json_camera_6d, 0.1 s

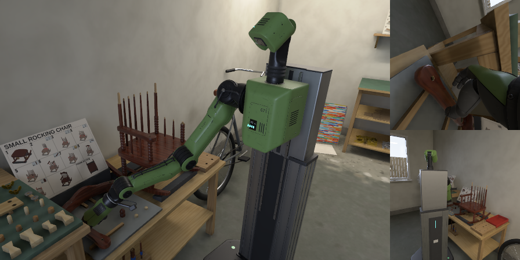R -420 393 1076, -48 64 60, -55 31 -77, 57, tips 15 11 124, 23 82 125, 6 83 125, -10 40 66. Base. Camera 838, 3 -92 -39
{"arm": {"position": [-0.420, 0.393, 1.076], "rotation": [0.684, 0.701, -0.202, -0.551, 0.313, -0.774], "gripper": 0.057, "thumb": [0.015, 0.011, 0.124], "index": [0.023, 0.082, 0.125], "middle": [0.006, 0.083, 0.125], "ring": [-0.010, 0.040, 0.066]}, "base": [0.000, 0.000, 0.000]}

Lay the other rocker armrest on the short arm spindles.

{"arm": {"position": [-0.429, 0.409, 1.089], "rotation": [0.683, 0.702, -0.202, -0.551, 0.313, -0.773], "gripper": 0.057, "thumb": [0.015, 0.011, 0.124], "index": [0.023, 0.082, 0.125], "middle": [0.006, 0.083, 0.125], "ring": [-0.010, 0.041, 0.066]}, "base": [0.000, 0.000, 0.000]}
